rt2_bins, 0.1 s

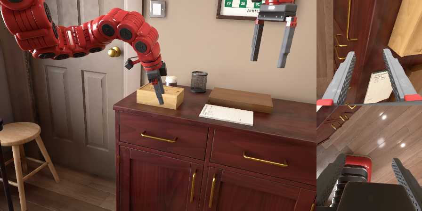R 699 -137 438, 0 0 -100, 0 -100 0, 80. L 548 174 253, 39 23 -89, 42 81 40, 48. Camera 153 -614 542, 41 84 -35, 91 -42 5

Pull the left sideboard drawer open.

0 128 128 128 128 128 128 0 121 127 114 140 127 123 146
